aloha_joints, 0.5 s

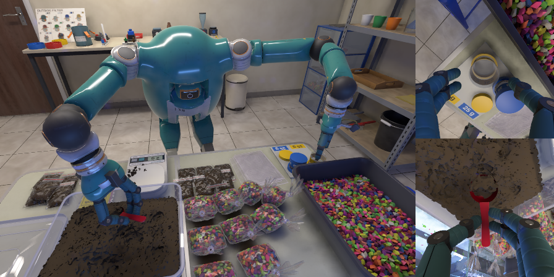R joints 92 52 -24 72 71 -101 -114, 667 -238 147, 13 25 -96, -80 60 5, 8, tips 0 -13 144, 12 13 147, -12 13 146. L joints 84 97 -57 102 -85 79 -20, 502 419 92, 0 0 -100, 66 -75 0, 73, tips 0 46 145, 12 -45 147, -12 -45 147. Torso joints 272. Base. Camera 1019 -131 576, -80 19 -56, 24 97 -1
[1.475, 1.689, -0.993, 1.779, -1.483, 1.380, -0.344, 0.58, 0.000, 0.046, 0.145, 0.012, -0.045, 0.147, -0.012, -0.045, 0.147, 1.599, 0.912, -0.417, 1.259, 1.234, -1.761, -1.992, 0.07, 0.000, -0.013, 0.144, 0.012, 0.013, 0.147, -0.012, 0.013, 0.146, 0.272, 0.000, 0.000, 0.000]

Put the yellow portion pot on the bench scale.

[1.497, 1.674, -1.102, 1.773, -1.506, 1.283, -0.342, 0.58, 0.000, 0.045, 0.145, 0.012, -0.045, 0.147, -0.012, -0.045, 0.147, 1.607, 0.916, -0.415, 1.265, 1.236, -1.768, -1.987, 0.00, 0.000, 0.010, 0.132, 0.012, -0.005, 0.138, -0.012, -0.008, 0.136, 0.268, 0.000, 0.000, 0.000]
